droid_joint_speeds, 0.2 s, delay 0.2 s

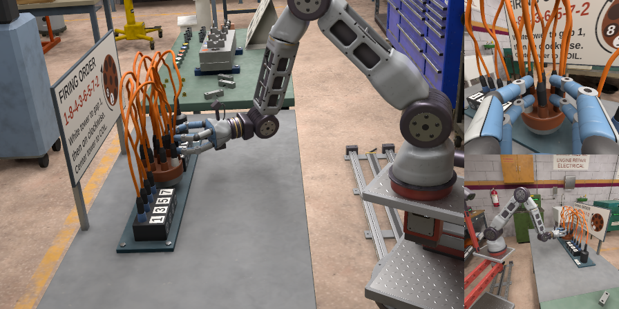R joints 74 38 125 -40 -76 101, 639 -566 144, 81 -58 -2, -58 -81 0, 25, tips 19 -20 146, 18 20 147, -18 20 147, -18 -20 147. Torso joints 307. Base. Camera 1684 408 773, -72 -54 -43, -57 82 -8

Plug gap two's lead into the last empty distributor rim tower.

[0.00, 0.00, 0.00, 0.00, 0.00, 0.00, 0.88, 0.000, 0.021, 0.000, 0.000, -0.022, 0.000, 0.000, -0.011, 0.001, 0.000, 0.020, 0.000, 0.000, 0.000, 0.000, 0.00]
